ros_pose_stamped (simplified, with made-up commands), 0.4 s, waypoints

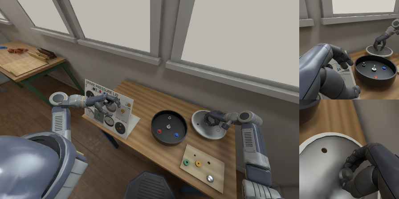R 540 -308 932, 0 0 -100, 78 62 0, 21, tips 15 31 123, 23 67 125, 6 66 124, -9 41 57, -21 41 52. L 377 275 1120, -10 -72 -68, -80 46 -38, 45, tips 15 -17 124, 24 -77 125, 6 -77 125, -10 -40 66, -22 -39 60. Base. Camera 110 18 1557, 65 15 -74, 23 -97 0
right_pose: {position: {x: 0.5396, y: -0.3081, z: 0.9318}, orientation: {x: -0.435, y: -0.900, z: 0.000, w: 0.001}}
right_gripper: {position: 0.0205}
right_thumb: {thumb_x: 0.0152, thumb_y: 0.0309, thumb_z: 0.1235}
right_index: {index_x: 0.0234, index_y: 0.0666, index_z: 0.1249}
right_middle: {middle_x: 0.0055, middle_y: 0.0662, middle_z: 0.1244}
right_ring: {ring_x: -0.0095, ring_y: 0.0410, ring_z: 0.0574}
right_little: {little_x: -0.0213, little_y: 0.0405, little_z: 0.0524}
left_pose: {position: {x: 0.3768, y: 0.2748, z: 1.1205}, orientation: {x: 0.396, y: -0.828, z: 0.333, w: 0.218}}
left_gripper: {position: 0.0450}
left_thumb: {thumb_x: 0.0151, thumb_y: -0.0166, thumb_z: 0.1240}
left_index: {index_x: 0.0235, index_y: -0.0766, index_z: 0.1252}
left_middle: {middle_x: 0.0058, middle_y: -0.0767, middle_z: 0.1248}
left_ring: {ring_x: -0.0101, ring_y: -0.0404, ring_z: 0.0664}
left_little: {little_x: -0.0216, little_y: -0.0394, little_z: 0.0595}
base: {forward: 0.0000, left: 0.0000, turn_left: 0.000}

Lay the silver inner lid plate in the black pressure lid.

right_pose: {position: {x: 0.5304, y: -0.2760, z: 0.9698}, orientation: {x: -0.566, y: -0.824, z: 0.001, w: 0.000}}
right_gripper: {position: 0.0060}
right_thumb: {thumb_x: 0.0181, thumb_y: 0.0576, thumb_z: 0.1125}
right_index: {index_x: 0.0213, index_y: 0.0512, index_z: 0.1199}
right_middle: {middle_x: 0.0056, middle_y: 0.0536, middle_z: 0.1193}
right_ring: {ring_x: -0.0105, ring_y: 0.0419, ring_z: 0.0567}
right_little: {little_x: -0.0213, little_y: 0.0414, little_z: 0.0507}
left_pose: {position: {x: 0.3772, y: 0.2751, z: 1.1202}, orientation: {x: 0.396, y: -0.828, z: 0.332, w: 0.218}}
left_gripper: {position: 0.0453}
left_thumb: {thumb_x: 0.0152, thumb_y: -0.0164, thumb_z: 0.1240}
left_index: {index_x: 0.0234, index_y: -0.0766, index_z: 0.1250}
left_middle: {middle_x: 0.0058, middle_y: -0.0768, middle_z: 0.1248}
left_ring: {ring_x: -0.0102, ring_y: -0.0404, ring_z: 0.0666}
left_little: {little_x: -0.0209, little_y: -0.0393, little_z: 0.0594}
base: {forward: 0.0001, left: 0.0001, turn_left: 0.000}
